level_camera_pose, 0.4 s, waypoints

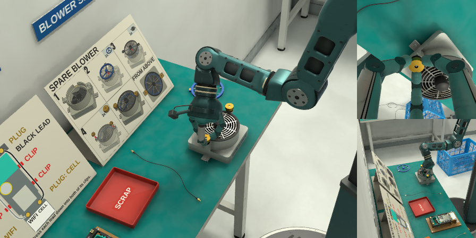R 14 984 913, 0 100 0, 27 1 96, 20, tips 0 -18 152, 16 9 152, -16 9 152. Camera 1076, -5 70 71, 100 7 0
R503746478500600500527501596020t500500500i500500500m500500500

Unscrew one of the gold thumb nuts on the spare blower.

R503746478499600500510501600005t500508496i489494494m511493494
